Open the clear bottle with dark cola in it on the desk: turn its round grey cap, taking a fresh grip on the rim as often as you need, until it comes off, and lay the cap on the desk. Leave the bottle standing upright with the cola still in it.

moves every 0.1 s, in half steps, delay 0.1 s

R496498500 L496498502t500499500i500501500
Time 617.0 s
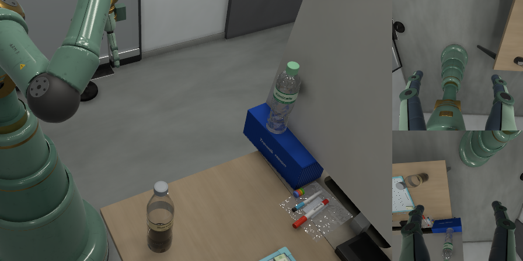C546 R466653451500600500453500589083t500451596i500549597e450638397 L466652519500600500546500411083t500550596i500451597e427635562

R503508496497504499500 L497508495500504500500t500490500i500512500
R512522492496510500500 L499520485500512500500t500488500e501496497
R523542484491516500500 L503536474500520500500t500489500i500511500e502488495
R532558478486520498500 L503548465500526500500t500492499i500510499e506490488
R538570473482524495500e494502496 L505556460499530498500t500494500i500510500e510496484
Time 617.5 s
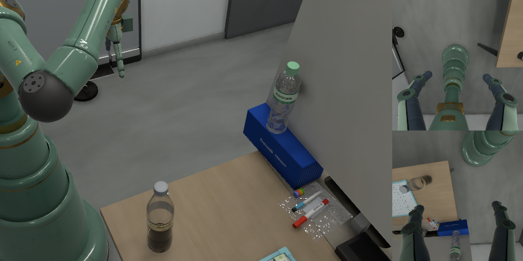C546 R470660449499600494461505592083t500450596i500549597e448636396 L467658514500600501536501407063t500537597i500463597e428634561

R541578469480526492500e500514500 L506560457499532498500t500495500i500504500e513510476
R537580467479526488500 L506560457500534500500t500495500i500505500
R533580467477524484500 L506560457500534500500t500500501i500506500
R528578466479520479500 L504560458500534500500t500492500i500522496
R522574467479516475500 L504560458499532498500t500498500i500501500
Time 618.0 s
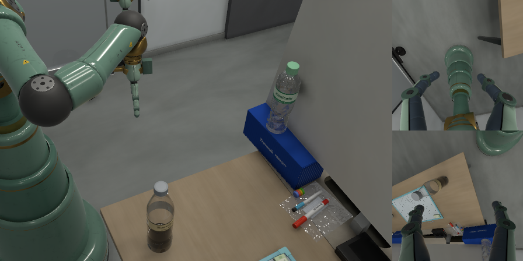C546 R480679440505597477483524596083t500450596i500549597e447638395 L469673504500600501509501400048t500531597i500472597e432637554

R516566468482512471500 L504560458499532498500t500498499
R513560472485510469500 L505558460500532500500t500501499
R508556472486508467500 L504548467500526500500
R505552473488506466500 L503536474498520501500
R502546477490504465500 L501520484499540498500
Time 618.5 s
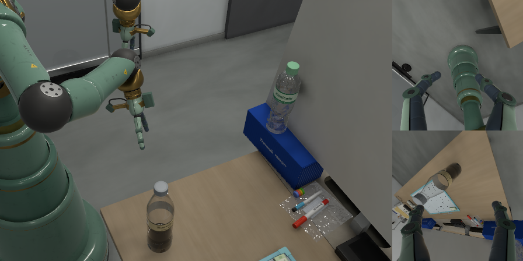C546 R486699430528587459505542591083t500450596i500549597e447641395 L472690492500600500479500402044t500528596i500474597e435645544

R500542478492504466500 L497508495499574498500
R499540479496504464500 L496500500500598500500
R497538479496502464500 L496498502500606500500
R497536479496502464500 L496498502500606500500
R498534481498502463500 L496498502500606500500
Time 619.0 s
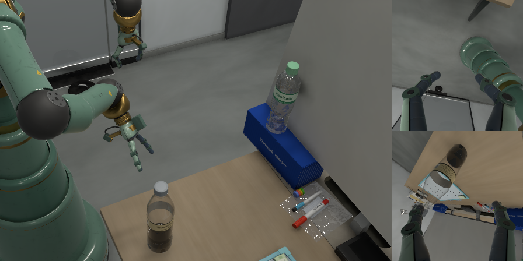C546 R487710424553570453522543588083t500450596i500549597e445646395 L472692491500600500416500445044t500528596i500473597e435645542

R494532483498502463500 L498496501500608500500
R493530481498502463500 L498498501499608498500
R493528481500502462500 L496498502499606498500
R491528482501502464500 L496498502500606500500
R490528483501502464500 L496498500500580500500
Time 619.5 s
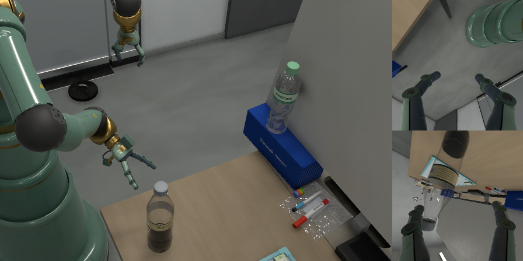C546 R487719419573548451537533587083t500450596i500549597e442655395 L472691491500600500409500540044t500528596i500473597e435643543

R490528483501502464500 L496498500500536500500
R490526485502502463500
R490526483503502465500
R490524483503504465500
R488524484505504464500
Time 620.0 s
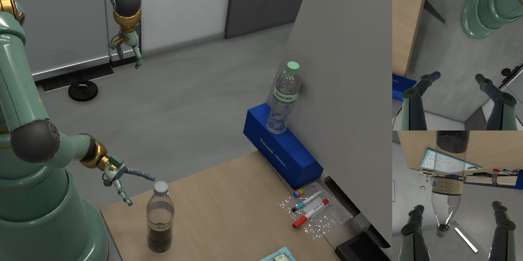C546 R485727414584523450547518587083t500450596i500549597e438666398 L472691491500600500422500563044t500528596i500473597e435642542

R488524484505502464500
R488524484505502464500
R489518487503502474500
R493508495501502488500
hold
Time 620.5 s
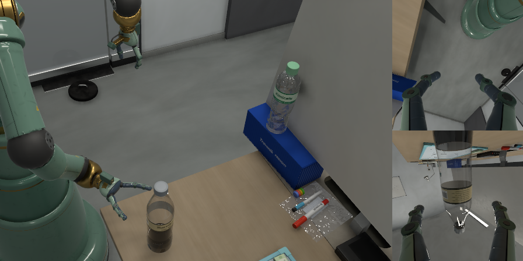C546 R482732410586500449551500586083t500450596i500549597e432677403 L472691491500600500422500562044t500528596i500473597e435642542

hold
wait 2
R496496502
R496494502 L495498503
hold
hold
